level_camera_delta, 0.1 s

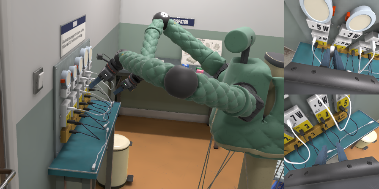R -90 625 1812, -65 69 31, 43 1 90, 28. L -204 517 1567, -70 71 4, 6 0 100, 12. Base. Camera 1591, 3 33 94, 100 -8 0

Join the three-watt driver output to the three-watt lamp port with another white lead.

R501517566500511499500 L482507525500500500488 B500500500
